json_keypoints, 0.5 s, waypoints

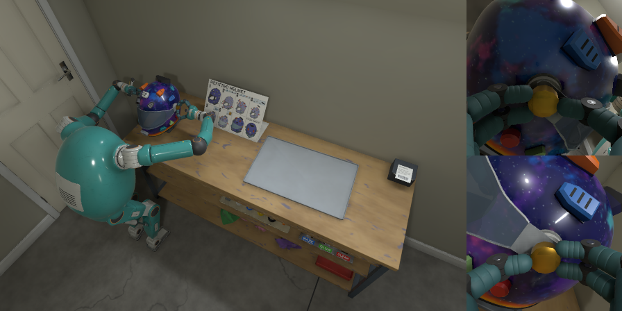R 557 -134 996, 0 100 1, 76 0 65, 21, tips 0 -20 128, 12 19 130, -12 18 130. L 555 144 996, -2 -100 1, -76 2 65, 21, tips 0 20 128, 12 -19 130, -12 -17 130. Base. Camera -425 -1150 2211, 52 33 -79, 49 -87 -5
{"right": {"points": [557.1, -253.6, 994.9, 541.0, -133.5, 982.3, 572.5, -133.6, 1009.2], "thumb": [0.0, -20.0, 127.7], "index": [11.5, 18.7, 130.5], "middle": [-11.5, 18.3, 130.1]}, "left": {"points": [556.6, 264.4, 994.8, 539.0, 144.7, 1009.3, 570.5, 144.0, 982.4], "thumb": [0.0, 20.4, 128.5], "index": [11.5, -18.7, 130.2], "middle": [-11.5, -17.4, 130.3]}, "base": [0.0, 0.0, 0.000]}

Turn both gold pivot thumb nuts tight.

{"right": {"points": [556.8, -253.8, 994.1, 545.6, -133.7, 988.6, 567.4, -133.8, 1002.5], "thumb": [0.0, 0.7, 116.2], "index": [11.5, -1.2, 119.5], "middle": [-11.5, -0.6, 120.1]}, "left": {"points": [556.6, 264.3, 995.2, 544.0, 144.5, 1002.8, 565.6, 144.1, 988.8], "thumb": [0.0, 5.3, 120.3], "index": [11.5, -3.7, 123.2], "middle": [-11.5, -4.4, 123.2]}, "base": [0.0, -0.1, 0.000]}
